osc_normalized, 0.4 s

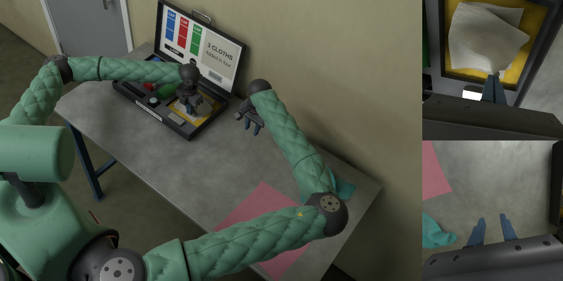R 833 -102 140, 0 1 -100, 2 100 1, 32. L 804 193 53, 0 0 -100, 0 -100 0, 1. Base. Camera -34 -569 1317, 49 37 -79, 64 -77 3

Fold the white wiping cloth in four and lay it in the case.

[0.000, 0.000, 0.000, 0.000, 0.000, 0.000, 0.41, 0.002, 0.038, 0.089, 0.000, 0.000, 0.000, 0.91, 0.000, 0.000, 0.000]
